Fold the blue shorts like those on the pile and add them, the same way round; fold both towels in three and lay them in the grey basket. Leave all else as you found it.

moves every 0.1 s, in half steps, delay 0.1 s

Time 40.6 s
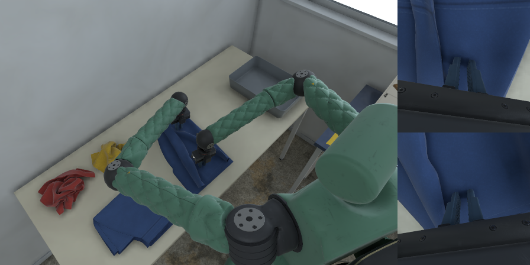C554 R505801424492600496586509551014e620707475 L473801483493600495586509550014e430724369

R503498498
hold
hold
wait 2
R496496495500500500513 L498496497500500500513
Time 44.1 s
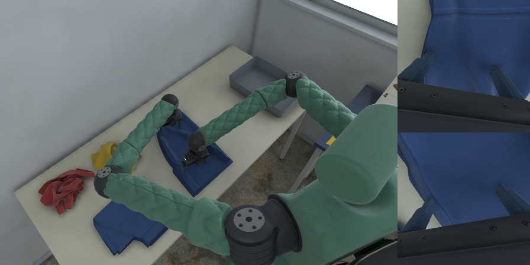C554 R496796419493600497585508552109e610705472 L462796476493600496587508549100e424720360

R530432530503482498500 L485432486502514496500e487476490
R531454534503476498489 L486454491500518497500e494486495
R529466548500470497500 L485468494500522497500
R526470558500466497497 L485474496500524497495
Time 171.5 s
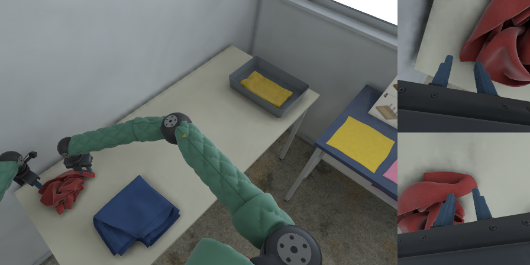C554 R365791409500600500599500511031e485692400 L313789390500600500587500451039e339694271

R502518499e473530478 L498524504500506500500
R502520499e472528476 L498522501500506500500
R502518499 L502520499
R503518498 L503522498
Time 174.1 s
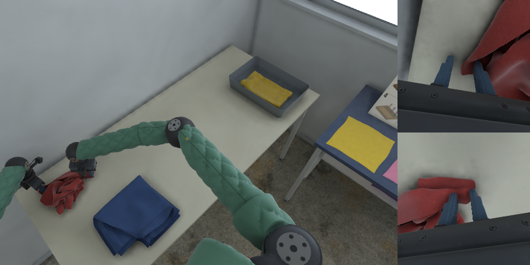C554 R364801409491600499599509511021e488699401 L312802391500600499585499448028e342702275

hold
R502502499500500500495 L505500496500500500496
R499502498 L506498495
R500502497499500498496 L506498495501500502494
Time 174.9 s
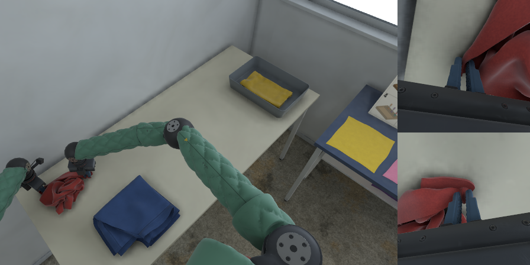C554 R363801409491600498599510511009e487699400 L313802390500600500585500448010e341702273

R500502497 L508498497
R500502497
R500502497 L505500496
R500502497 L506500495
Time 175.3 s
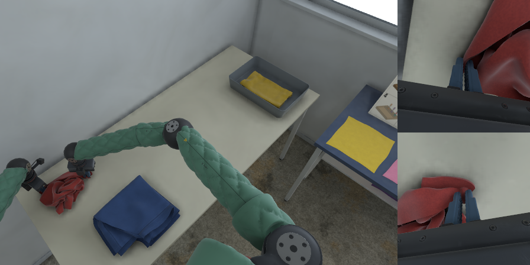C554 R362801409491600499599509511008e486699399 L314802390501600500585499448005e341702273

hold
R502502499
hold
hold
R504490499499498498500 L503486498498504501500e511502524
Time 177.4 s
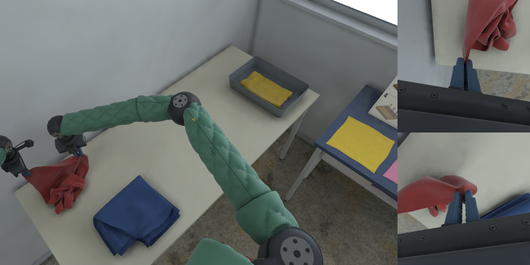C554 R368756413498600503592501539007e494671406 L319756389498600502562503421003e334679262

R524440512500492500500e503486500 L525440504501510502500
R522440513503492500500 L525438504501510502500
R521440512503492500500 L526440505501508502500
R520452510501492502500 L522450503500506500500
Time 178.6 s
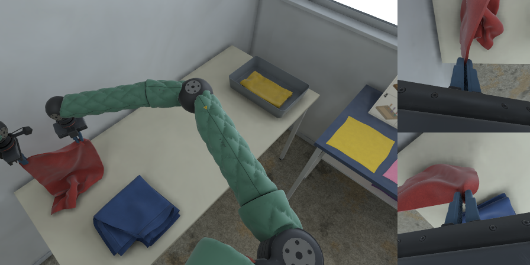C554 R375735418497600504587500549007e503659409 L327736391498600504553505415003e334670261

L505494496
R504496499
hold
hold
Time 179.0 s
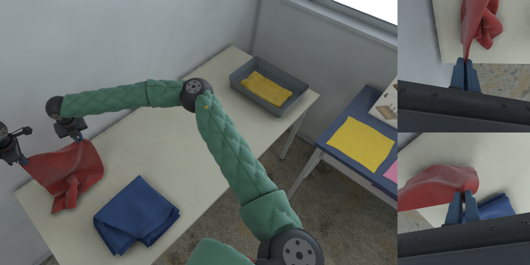C554 R375735417497600504587500549007e503659410 L327735391498600504553505415003e334669261

hold
L504496499
hold
hold
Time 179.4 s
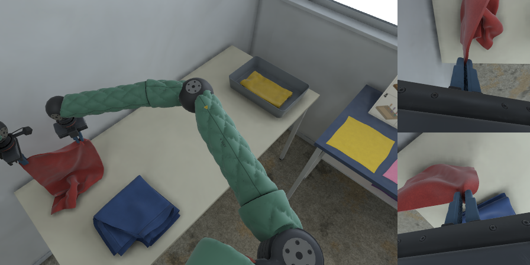C554 R375735418497600504587500549007e503659410 L327735391498600504553505415003e334669261

hold
hold
hold
hold
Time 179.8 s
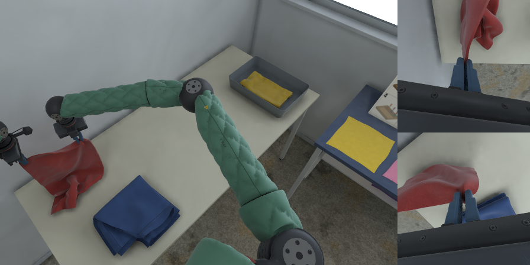C554 R375735417497600504587500549007e503659410 L327735391498600504553505415003e334669261

hold
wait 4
R509480506 L510480503501500502500
R516462511501498502500e496494498 L518462507e511492524
R526442518502496503500e507482500 L528442511501498502500e509480528
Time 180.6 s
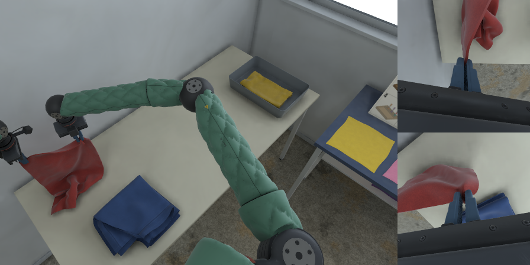C554 R376733418497600504587500549007e504659410 L328733391497600505553505415003e334669261

R533430520504496502500e514478502 L536428515504498502500e514476532
R537426522504496502500e517478502 L542422519504498502500
R536426525504496502500 L539426518504496502500
R536428525502496503500 L539428518
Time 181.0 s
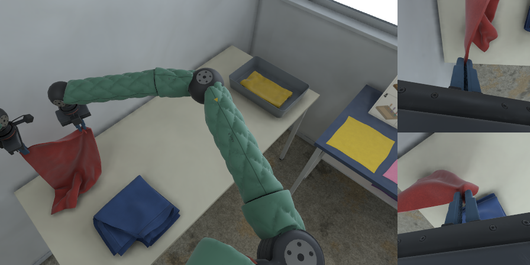C554 R383719423495600507586501552007e511651411 L335719395496600507554508416003e336662263

R538434524501496502500 L540434517502498503500
R541434524503496500500e520484503 L544434519502496503500
R542438523504494502500e521478502 L546436515504496502500
R544436525504494502500 L548436517504498502500
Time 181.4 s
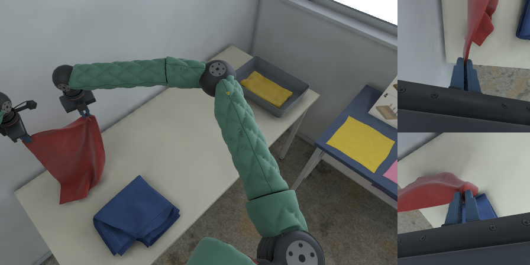C554 R390705429494599509584500554007e520644413 L343705399494599508556510418003e338656266

R545440524504496502500 L549438516504498502500e520474537
R545444524502496503500 L550444517502496503500e523476540
R546448525502496503500 L549448518502496503500e522484543
R548450527503496500500 L552454519504496502500e521488542
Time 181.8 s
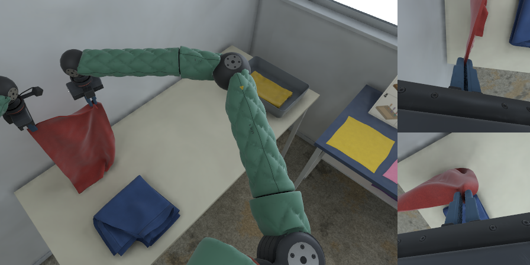C554 R400693434491599511582501558007e531638414 L354693402492599511558514420003e341648270

R546454525503496500500 L554452519504498502500e523484540
R548458524504496502500 L553456518504498502500e523486540
R548460524504496502500 L553460518504496502500
R552464526502496503500 L556462518502496503500
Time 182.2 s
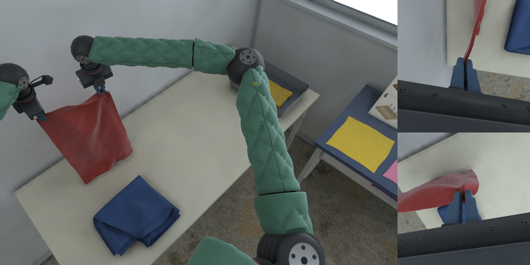C554 R409684440490599513580500560007e541634415 L364684407490599513560516421003e344643274

R555466526501496502500 L560464520502496503500
R556466528501496502500 L561466522501496502500
R559464528501496502500e534500502 L563466521503496500500e533482550
R560466527501496502500e534500502 L566468521504496502500
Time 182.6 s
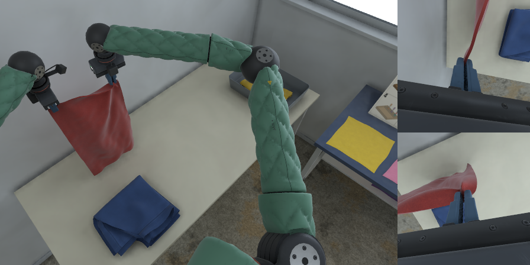C554 R421677446488598514578501563005e552634416 L377677412488598514562518423003e349639281

R562468526503496500500e535506504 L567466520504496502500
R562470526504496502500e537506502 L570470520501496502500
R562470526502496503500 L570470520501494502500
R565474524501496502500 L570472520504494502500
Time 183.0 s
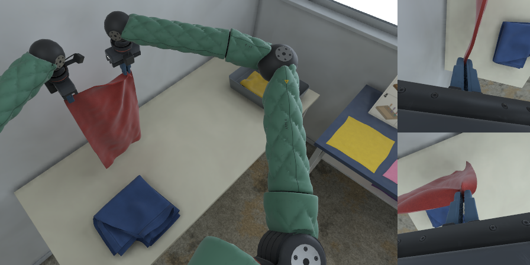C554 R435670453485598516576501565005e565632416 L392670417486598515564520426003e356633288

R565476524503496500500 L570474517504496502500
R567474523503496500500e540508500 L572476516503496500500e543490550
R567476520501496502500e539508498 L571476515501496502500e544488549
R566478515501496502500e539512498 L571478512502496503500e543492548
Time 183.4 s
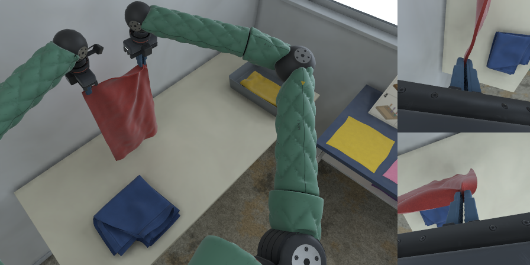C554 R450666459484597517574501568005e578633415 L408665422485597516566522429003e364629296

R565480514503496500500e536514498 L572480509504496502500e544494545
R564482512503496500500e538514497 L569484506503496500500e542496543
R562486509503496500500e540516497 L568486504503496500500e542496543
R561488504501496502500e539516496 L566488501503496500500
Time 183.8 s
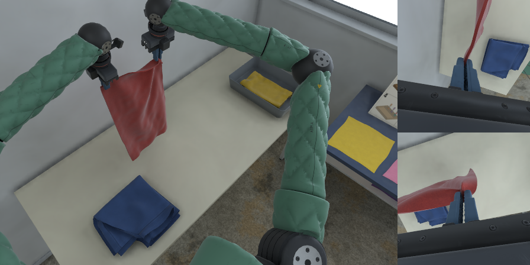C554 R464663463482597518572500570005e591635414 L424662424483597517568525431003e372625303

R563490501 L568492497
R566492495 L568492491
R567492490 L569492489
R571492485 L571492485e538494534
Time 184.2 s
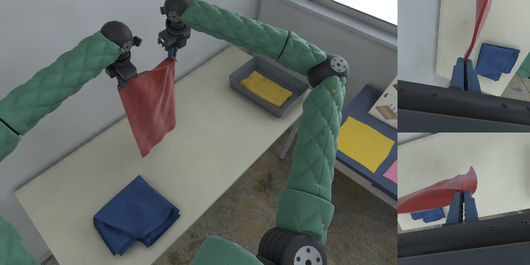C554 R479661463481597518571501571005e603638411 L439661424482597518569525432003e378622308

R570492480 L571492482
R574494475 L574494475
R572496473 L571496475
R558494477e541516484 L557496480
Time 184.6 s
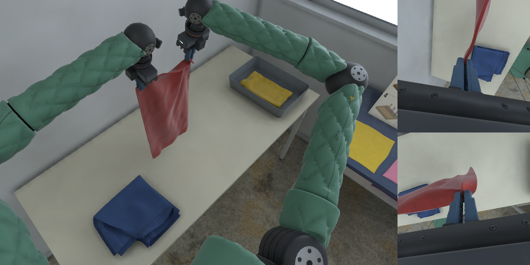C554 R495661459481597518571501571005e617642407 L455660420482597518569526432003e384619312

R541496482e524508489 L540496483
R519496488 L519498488
L502496493500498500500
hold
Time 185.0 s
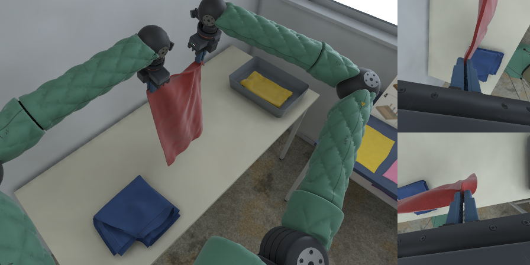C554 R502661457481597518571501571005e625644403 L463660418482597518569525432003e387618313

R499498496
hold
hold
R500494493 L501496494
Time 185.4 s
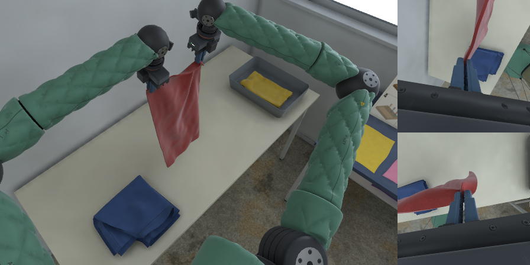C554 R502661457482597518571501571005e625644403 L462660418482597518569525432003e388618314

L498496494
R495496494
hold
R499496496
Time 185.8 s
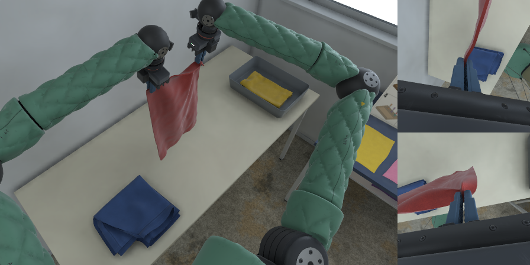C554 R502661456482597518571501571005e625644403 L462660418482597518569525432003e387618313

hold
hold
hold
hold
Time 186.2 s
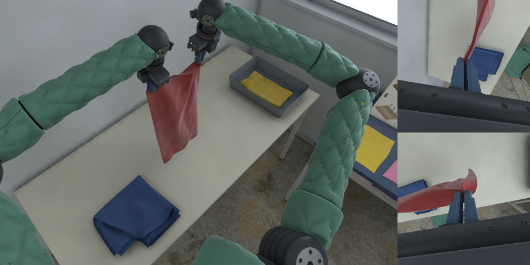C554 R502661456481597518571501571005e625644403 L462660418482597518569525432003e388618314

hold
hold
hold
hold
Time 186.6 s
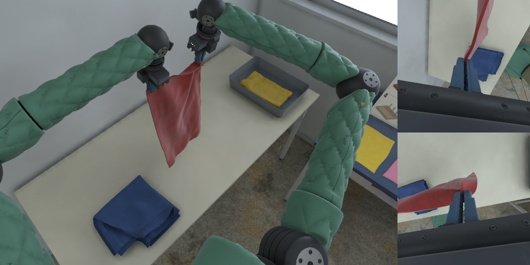C554 R502661456482597518571501571005e625644403 L462660418482597518569525432003e387618313

hold
hold
hold
hold
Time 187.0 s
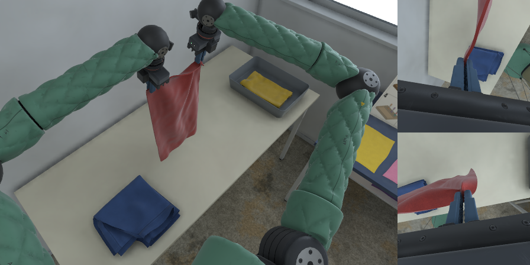C554 R502661456481597518571501571005e625644403 L462660418482597518569525432003e387618313

hold
hold
hold
hold
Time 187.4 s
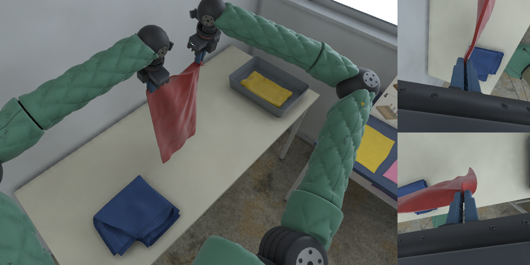C554 R502661456482597518571501571005e625644403 L462660418482597518569525432003e387618313

hold
hold
hold
hold
